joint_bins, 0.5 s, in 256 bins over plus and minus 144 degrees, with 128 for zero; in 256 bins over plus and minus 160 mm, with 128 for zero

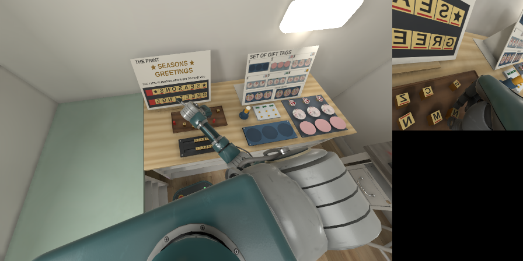R joints 10 12 -21 95 -22 -94 80, 497 -199 831, 1 1 -100, 46 -89 -1, 4, tips 15 32 125, 15 60 127, 6 43 74, -10 40 66, -22 39 59. Torso joints 821. Base. Head -20 64. Camera 111 -24 1521, 41 -15 -90, -34 -94 0

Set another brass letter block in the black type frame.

127 129 128 133 129 126 125 0 129 135 125 129 122 125 128 128 124 128 128 124 129 128 125 128 128 128 128 128 128
